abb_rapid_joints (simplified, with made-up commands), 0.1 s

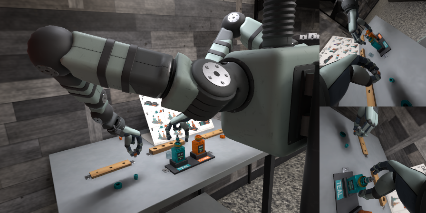R joints 129 -7 47 122 29 27 -7, 403 61 125, 4 0 -100, 81 59 4, 60, tips 13 3 104, 20 76 105, 5 75 105, -9 34 55. L joints 137 59 18 115 19 -25 -110, 411 250 115, -1 -1 -100, -26 97 -1, 7, tips 12 -29 104, 20 -49 105, 6 -49 105, -9 -36 47. Torso joints 806. Base. Camera -240 497 451, 85 -48 -24, -50 -86 -7
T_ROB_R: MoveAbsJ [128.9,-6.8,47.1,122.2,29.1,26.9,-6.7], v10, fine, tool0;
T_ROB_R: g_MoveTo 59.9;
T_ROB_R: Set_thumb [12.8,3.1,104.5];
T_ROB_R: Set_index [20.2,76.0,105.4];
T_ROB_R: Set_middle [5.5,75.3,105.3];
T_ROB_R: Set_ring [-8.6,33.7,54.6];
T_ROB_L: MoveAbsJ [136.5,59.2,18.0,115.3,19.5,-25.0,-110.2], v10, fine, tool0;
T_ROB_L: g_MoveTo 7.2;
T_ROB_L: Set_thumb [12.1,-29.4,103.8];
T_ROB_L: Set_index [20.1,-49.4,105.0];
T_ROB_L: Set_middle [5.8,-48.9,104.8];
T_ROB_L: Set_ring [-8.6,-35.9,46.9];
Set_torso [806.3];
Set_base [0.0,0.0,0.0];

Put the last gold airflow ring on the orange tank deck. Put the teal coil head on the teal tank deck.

T_ROB_R: g_MoveTo 77.1;
T_ROB_R: Set_thumb [12.8,-5.2,104.4];
T_ROB_R: Set_index [20.2,85.0,105.4];
T_ROB_R: Set_middle [5.5,84.3,105.3];
T_ROB_R: Set_ring [-8.6,33.8,55.4];
T_ROB_L: g_MoveTo 0.0;
T_ROB_L: Set_thumb [12.7,-38.2,100.9];
T_ROB_L: Set_index [18.9,-44.6,103.4];
T_ROB_L: Set_middle [5.6,-45.4,103.3];
T_ROB_L: Set_ring [-8.5,-36.0,46.8];
Set_base [0.1,0.0,0.0];
